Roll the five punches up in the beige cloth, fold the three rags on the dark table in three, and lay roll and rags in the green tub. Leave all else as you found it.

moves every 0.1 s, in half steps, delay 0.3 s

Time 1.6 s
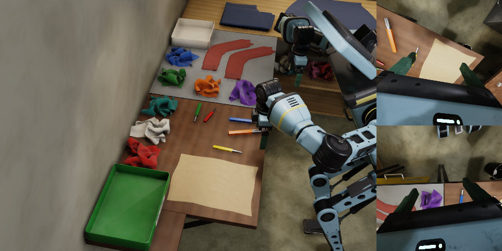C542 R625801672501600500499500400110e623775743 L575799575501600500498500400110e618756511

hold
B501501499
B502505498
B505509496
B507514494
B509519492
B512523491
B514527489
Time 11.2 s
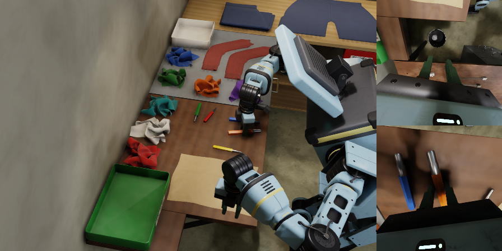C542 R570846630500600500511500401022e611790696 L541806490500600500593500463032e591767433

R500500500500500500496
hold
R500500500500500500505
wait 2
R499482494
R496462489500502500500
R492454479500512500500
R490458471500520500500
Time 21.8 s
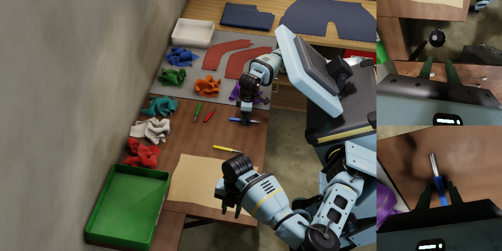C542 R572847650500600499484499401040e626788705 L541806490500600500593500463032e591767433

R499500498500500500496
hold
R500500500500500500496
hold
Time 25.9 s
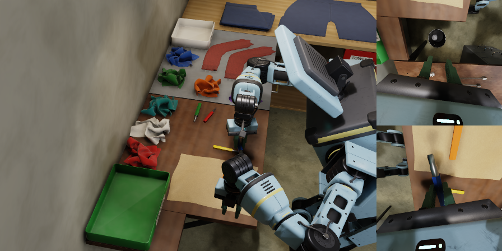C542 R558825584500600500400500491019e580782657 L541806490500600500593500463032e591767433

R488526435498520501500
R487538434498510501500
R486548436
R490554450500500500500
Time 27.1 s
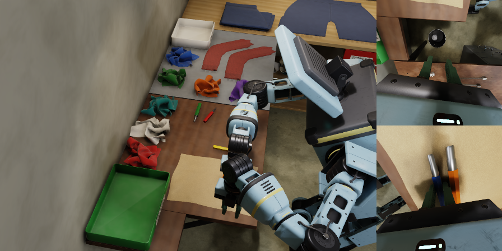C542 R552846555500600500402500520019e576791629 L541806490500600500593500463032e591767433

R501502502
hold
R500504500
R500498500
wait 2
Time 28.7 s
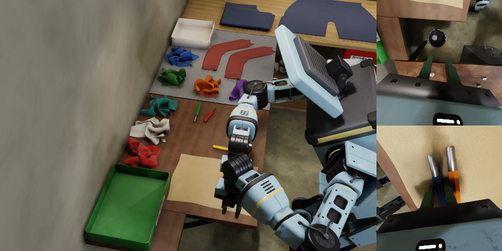C542 R552846555500600500402500520024e576791629 L541806490500600500593500463032e591767433

R498460513
R491444528
R488438547
R482442564
R480456572
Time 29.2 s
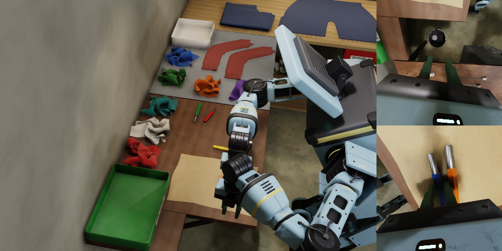C542 R552841557500600500402500520024e575788631 L541806490500600500593500463032e591767433

R476466579
R476472581502502499503
R476478581
R477484583500500500504
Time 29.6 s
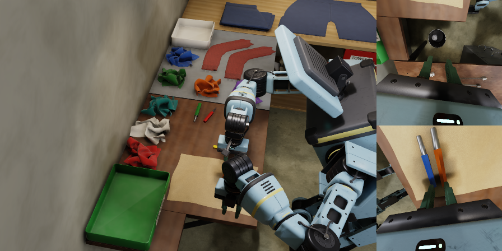C542 R548830569500600500402500520024e576783641 L541806490500600500593500463032e591767433

R474486587
R474490587
R475494584
R475496584500500500505
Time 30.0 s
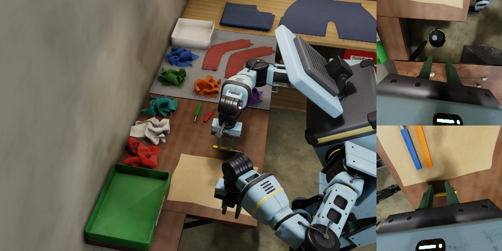C542 R543825587500600500402500521029e579781654 L541806490500600500593500463032e591767433

R474498587
R474502587
R474506587
R475508584
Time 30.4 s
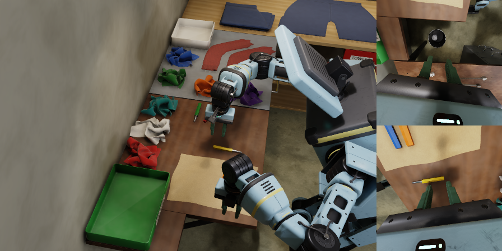C542 R537824605500600500402500521034e583780666 L541806490500600500593500463032e591767433

R475510584502502499500
R475514584502502499503
R475518584
R475522584
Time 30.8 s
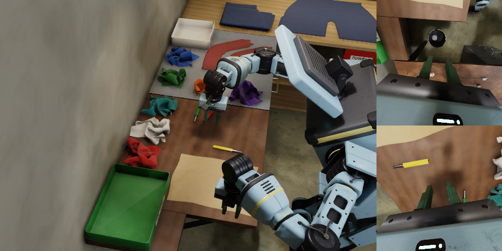C542 R532825624500600500402500521034e589780675 L541806490500600500593500463032e591767433

R476526581
R477530580
R477538576
R479544570
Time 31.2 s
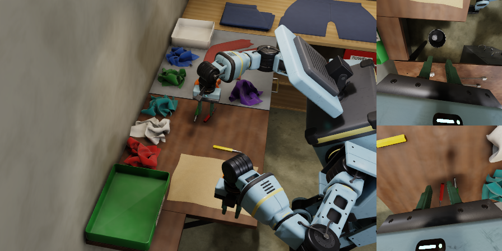C542 R526828642501600500402501522037e592781680 L541806490500600500593500463032e591767433

R484550556
R488548539
R493542523
R496532509
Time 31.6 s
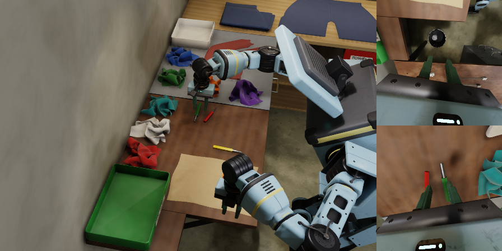C542 R522836658501600500402501522037e594784682 L541806490500600500593500463032e591767433

R499518503
hold
hold
hold
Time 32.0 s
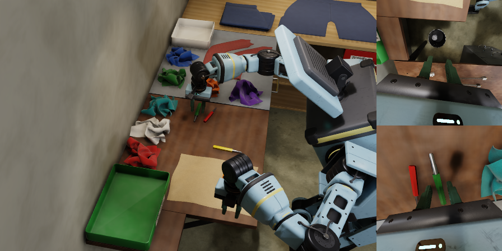C542 R520846664501600500402501522037e595788681 L541806490500600500593500463032e591767433

R500500500500500500496
hold
R500500500500500500496
R500500500500500500496
hold
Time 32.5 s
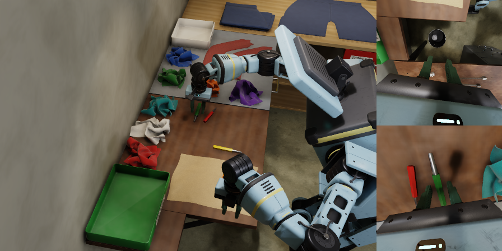C542 R520846664501600500402500522033e595788682 L541806490500600500593500463032e591767433

R500500500500500500496
R500500500500500500496
hold
R500498500500500500496
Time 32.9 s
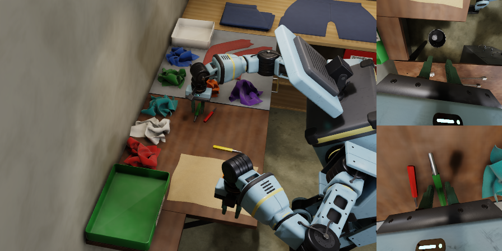C542 R520846664501600500402500522028e595788682 L541806490500600500593500463032e591767433

hold
R500500500500500500496
hold
R500500500500500500496
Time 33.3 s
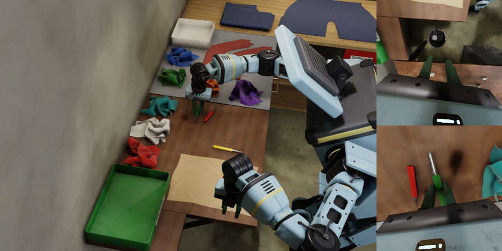C542 R520846664501600500402500522021e595788682 L541806490500600500593500463032e591767433

hold
R500500500500500500496
R500500500500500500505
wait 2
R501480495
R501460486
R503442466
R509438444
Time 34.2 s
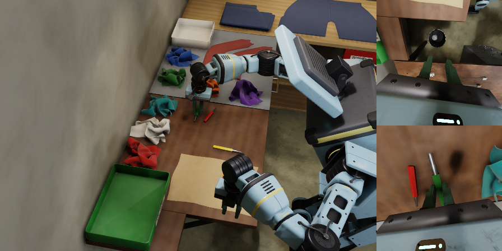C542 R520846664500600500402500522017e595788682 L541806490500600500593500463032e591767433

R512446430
R512456421
R512466417498500501500
R512472414
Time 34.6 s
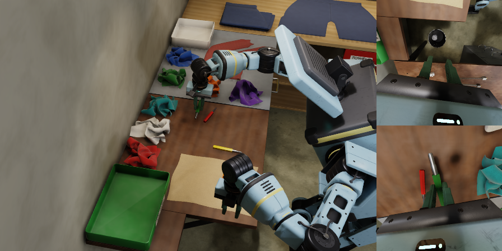C542 R521836657500600500402500522017e594783681 L541806490500600500593500463032e591767433

R514478413
R513482411
R513486411
R513488411500498500500
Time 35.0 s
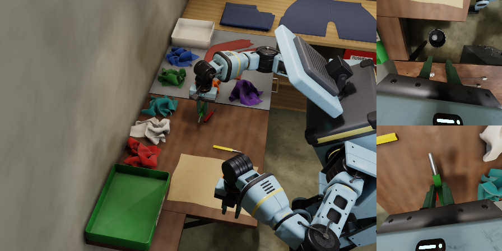C542 R524828640500600500402500522017e591781677 L541806490500600500593500463032e591767433

R513492411e475490457
R513496411
R514498409
R514502409
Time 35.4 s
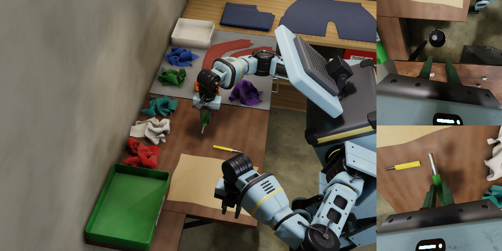C542 R527825620500600500402500521017e585780669 L541806490500600500593500463032e591767433

R513504411
R511508412
R511512412
R513518411
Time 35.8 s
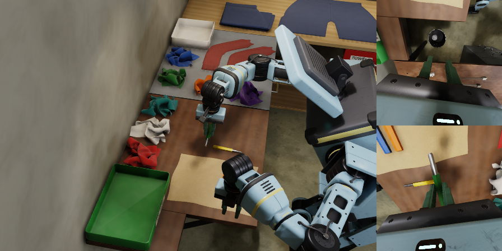C542 R530824599500600500402500521017e579779655 L541806490500600500593500463032e591767433

R514522413
R513528416
R512536421
R510546427
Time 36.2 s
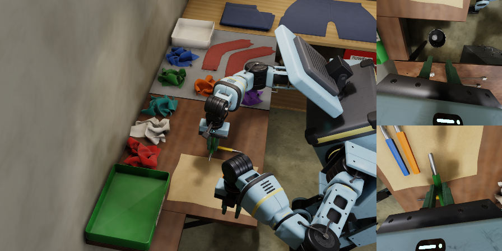C542 R532827582500600500402500521017e576780645 L541806490500600500593500463032e591767433

R506550443
R505550460
R502542480
R502532492
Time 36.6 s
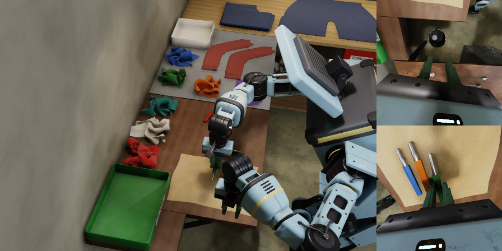C542 R535835565500600500402500521017e575784631 L541806490500600500593500463032e591767433

R501518497
hold
hold
hold
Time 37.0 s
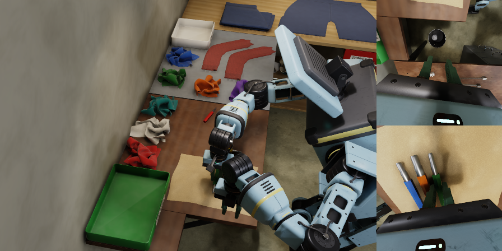C542 R536845559500600500402500521017e576789625 L541806490500600500593500463032e591767433

hold
R500502500
R500504500
R500504500
R500504500
R500500500
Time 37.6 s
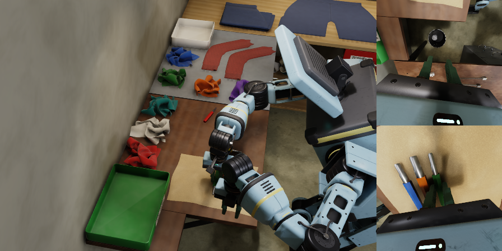C542 R536846559500600500402500521017e575789625 L541806490500600500593500463032e591767433

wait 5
R500500500500500500510
R500500500500500500505
hold
R500500500
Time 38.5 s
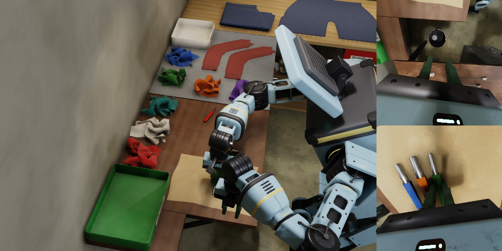C542 R536846559500600500402500521017e576789625 L541806490500600500593500463032e591767433

hold
hold
R500488500
R501476502
R500468500
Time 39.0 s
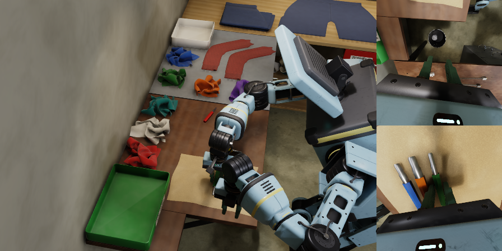C542 R536846559500600500402500521022e576789625 L541806490500600500593500463032e591767433

R502468499500500500523
R511476498
R518484499500500500540
R524492498500500500530
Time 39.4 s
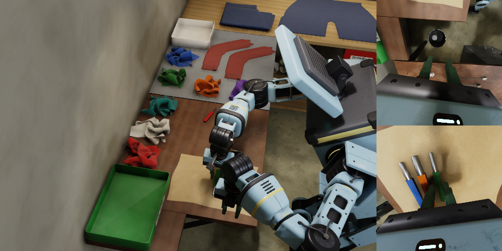C542 R536841559499600500402499521022e575787625 L541806490500600500593500463032e591767433

R529496497500500500540
R526502497
R521504497500500500518
R514508496
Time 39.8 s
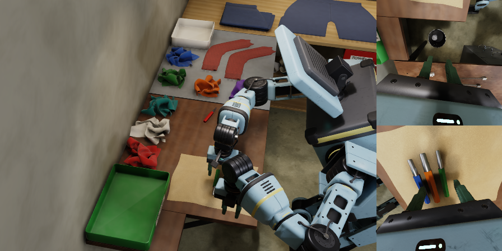C542 R540838559499600500402499521077e575786627 L541806490500600500593500463032e591767433

R506510499
R502512499
R502512499
hold
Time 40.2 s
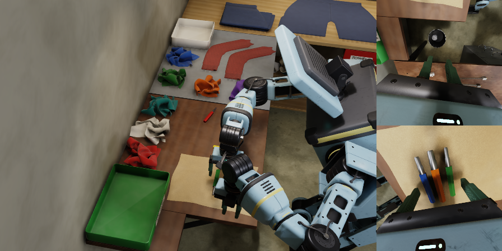C542 R544839558499600500402499521102e575787628 L541806490500600500593500463032e591767433

R500502500
hold
hold
R500514500
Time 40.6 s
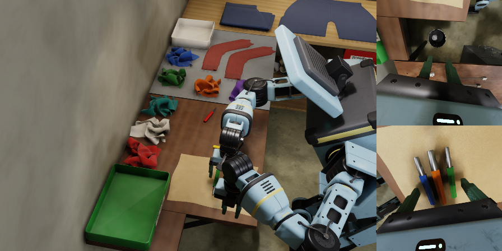C542 R544840558499600500402499521102e575788628 L541806490500600500593500463032e591767433

R500526500
R500526500
R500518500
R500512500
hold
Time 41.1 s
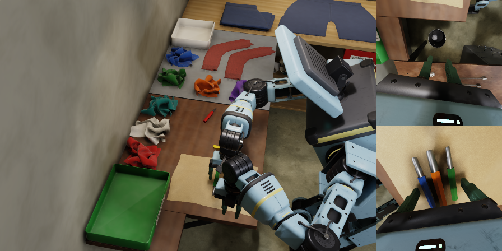C542 R544844558499600500402499521102e575789628 L541806490500600500593500463032e591767433

hold
R500500500500500500497
hold
hold
R500500500500500500497
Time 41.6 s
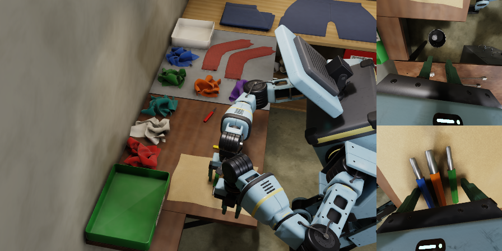C542 R544846558499600500402499521102e576790628 L541806490500600500593500463032e591767433

hold
hold
R500498500500500500497
hold
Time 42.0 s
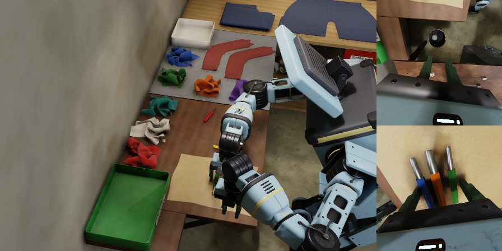C542 R544846558499600500402499521096e576790628 L541806490500600500593500463032e591767433

R500500500500500500497
hold
R500500500500500500497
R500500500
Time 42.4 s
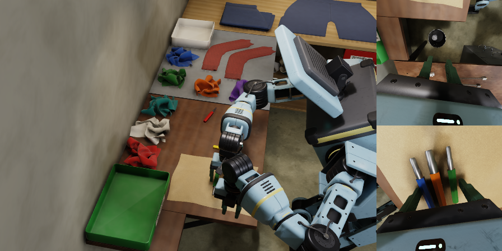C542 R544846558499600500402499521090e576790628 L541806490500600500593500463032e591767433

R500500500500500500497
hold
R500500500499500498497
hold
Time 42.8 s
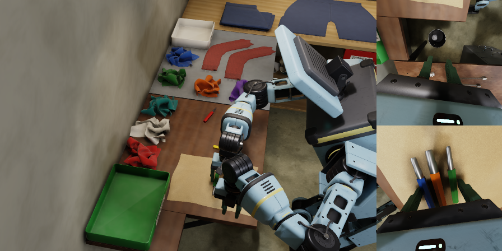C542 R544846558499600500402499521087e576790628 L541806490500600500593500463032e591767433

R500500500500500500497
hold
R500500500500500500497
hold
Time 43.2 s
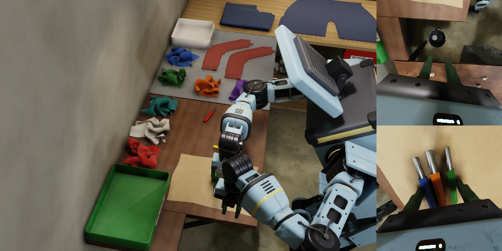C542 R544846558500600500402500521078e576791628 L541806490500600500593500463032e591767433

R500500500500500500497
hold
R500500500500500500497
hold
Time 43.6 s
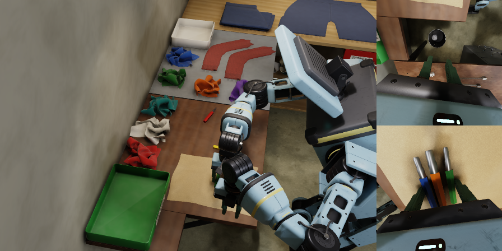C542 R544846558500600500402500521072e576790628 L541806490500600500593500463032e591767433

R498500501500500500497
hold
R500500500500500500497
hold
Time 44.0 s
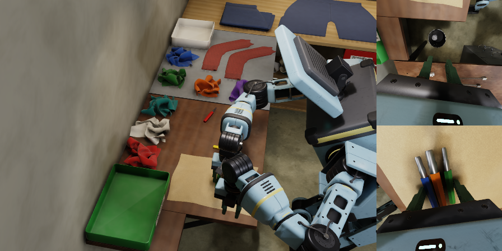C542 R544846558500600500402500521066e576790628 L541806490500600500593500463032e591767433

R500500500500500500497
hold
R500500500500500500497
hold
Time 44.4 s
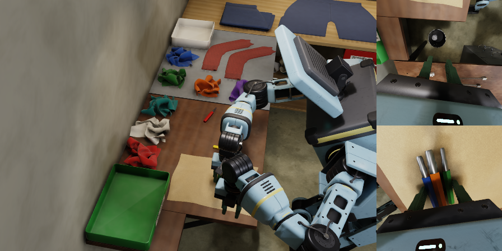C542 R544846558500600500402500521063e576790628 L541806490500600500593500463032e591767433

hold
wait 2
R500500500500500500509
hold
hold
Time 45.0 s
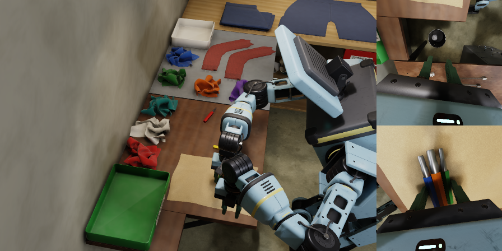C542 R544846558500600500402500521057e576790628 L541806490500600500593500463032e591767433

hold
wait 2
R499480503
R501458509
R502444524501496502500
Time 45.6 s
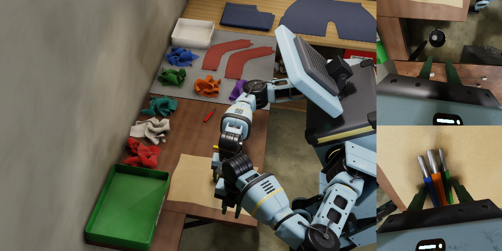C542 R544846558500600500402500521066e576790628 L541806490500600500593500463032e591767433

R504442535500490500500
R504454535500480500500
R503472529500470500497
R503484529502466499500
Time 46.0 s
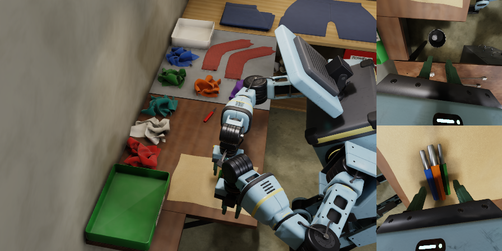C542 R544837561499600500402499519066e575787631 L541806490500600500593500463032e591767433

R502486531502466499496
R502488531500466500500
R503490533500464500496
R504492535500464500500
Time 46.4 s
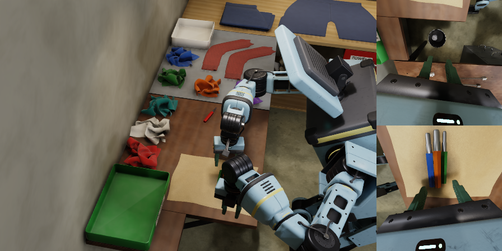C542 R545830569499600500400499494059e575782639 L541806490500600500593500463032e591767433

R502494536500466500496
R502496536502466499500
R502498536502464499496
R502502536500464500500
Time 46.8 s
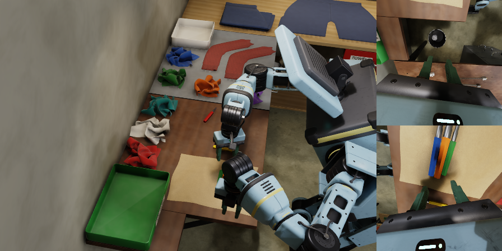C542 R545829575499600499404499471051e576781645 L541806490500600500593500463032e591767433

R503504537500466500495
R505506536500466500500
R504506535502464499496
R501510534502464499500
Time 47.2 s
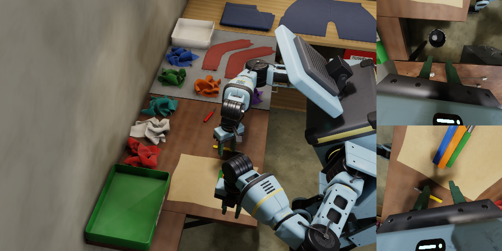C542 R546829584499600500417499444042e579781654 L541806490500600500593500463032e591767433

R501512534500466500500
R503514533500466500500
R504516530500466500500
R503518529502464499500
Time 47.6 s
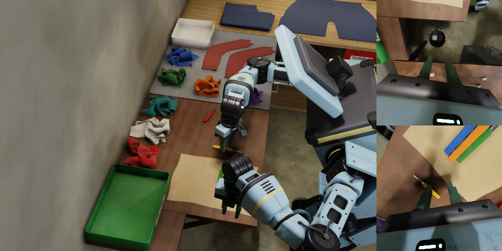C542 R547830591500600500433500426038e580782659 L541806490500600500593500463032e591767433

R502520527503464501497
R501520525501466502500
R500524523500468500500
R501536525500478500500
